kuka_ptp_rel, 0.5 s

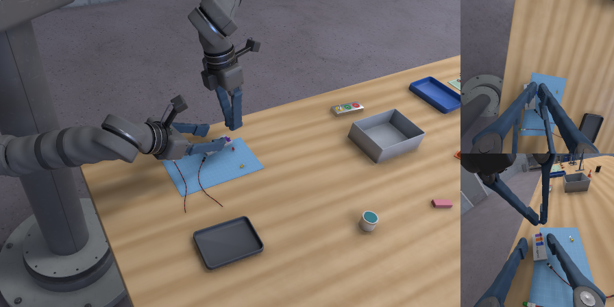R joints 14 1 -27 98 -150 75 -68, 511 131 42, 27 85 -45, 95 -30 0, 44. L joints 79 40 -94 108 -147 100 103, 539 182 68, 23 10 -97, 88 -45 17, 3. Camera 877 -471 683, -33 64 -70, 84 53 9

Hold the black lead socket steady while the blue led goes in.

R: PTP_REL {A1 3.29, A2 1.95, A3 -2.09, A4 4.59, A5 -1.03, A6 2.46, A7 6.87}
R: GRIP(15.7)
L: PTP_REL {A1 -6.65, A2 13.35, A3 6.79, A4 6.86, A5 4.53, A6 -22.27, A7 -8.30}
L: GRIP(0.0)
